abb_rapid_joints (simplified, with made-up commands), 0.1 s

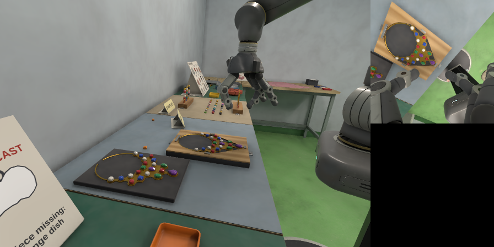R joints -49 -7 -37 124 -25 73 122, 423 58 970, 0 -1 -100, -62 -79 0, 60, tips 0 -43 167, 30 125 157, 0 41 169, -30 124 157. Torso joints 624. Base. Camera 217 747 1134, 50 -80 -33, -84 -54 5
MoveAbsJ [-48.7,-6.9,-36.9,123.7,-25.3,72.8,122.0], v10, fine, tool0;
g_MoveTo 60.3;
Set_thumb [0.0,-42.5,166.9];
Set_index [30.3,124.9,156.7];
Set_middle [0.0,41.0,169.1];
Set_ring [-30.3,124.4,156.9];
Set_torso [624.2];
Set_base [0.0,0.0,0.0];

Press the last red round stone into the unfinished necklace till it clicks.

Stop;
